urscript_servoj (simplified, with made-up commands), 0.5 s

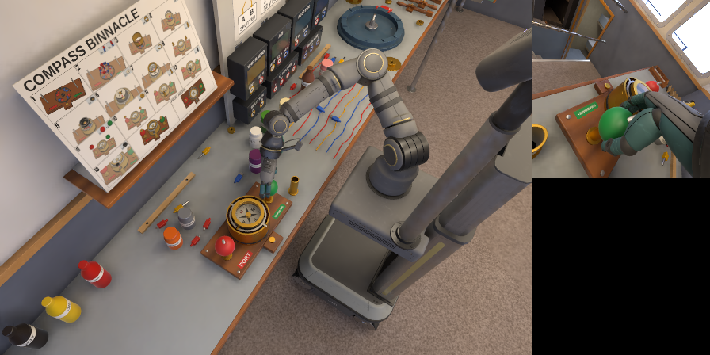R joints 36 59 78 111 -30 45 -58, 368 252 98, -1 0 -100, -27 96 1, 46, tips 13 9 104, 21 68 105, 6 68 105. Torso joints 527. Base. Camera 66 742 1069, 29 -45 -85, -83 -56 1
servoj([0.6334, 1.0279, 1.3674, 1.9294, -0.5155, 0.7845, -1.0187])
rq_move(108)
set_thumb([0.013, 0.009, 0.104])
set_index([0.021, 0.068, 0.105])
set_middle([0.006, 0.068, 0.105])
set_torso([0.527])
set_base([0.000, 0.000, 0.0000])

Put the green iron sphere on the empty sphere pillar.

servoj([0.6283, 1.0313, 1.3587, 1.9306, -0.5201, 0.7763, -1.0201])
rq_move(82)
set_thumb([0.013, 0.004, 0.104])
set_index([0.021, 0.073, 0.105])
set_middle([0.006, 0.073, 0.105])
set_base([0.000, 0.000, 0.0001])
